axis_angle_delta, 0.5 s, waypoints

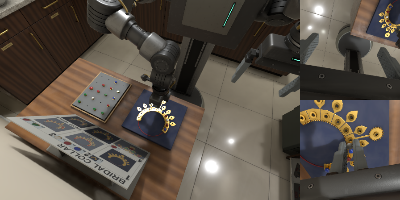R 488 -82 76, 0 0 -100, -100 7 0, 12. L 500 181 382, 0 0 -100, 0 -100 0, 110. Base. Camera 826 -6 679, -49 -17 -85, -37 93 3

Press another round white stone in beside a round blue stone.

right position: 0.2 0.9 -1.0; rotation: 0.50 -0.86 0.07 0.3; gripper: 0.0
left position: 0.0 -0.1 0.0
